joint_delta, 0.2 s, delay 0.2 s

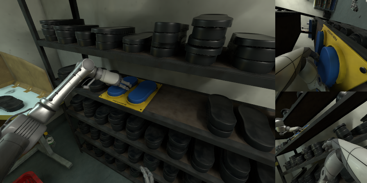R joints -14 18 -57 118 88 44 -28, 400 23 625, 70 68 -21, 70 -60 39, 104, tips 7 -22 127, 25 123 129, 6 124 129, -12 124 125. L joints 60 35 -27 80 90 -68 -87, 803 103 898, 63 -32 -71, 37 93 -8, 93, tips 10 5 134, 27 -101 138, 8 -108 137, -12 -47 60. Torso joints 559. Base. Head 0 32. Camera 143 0 1279, 84 0 -53, 0 -100 0

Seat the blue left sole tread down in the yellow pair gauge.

R500500499501499500500500t500499500m500500500 L482541519582514481548492t501496501i500506501m500500500r500501500 B500500500
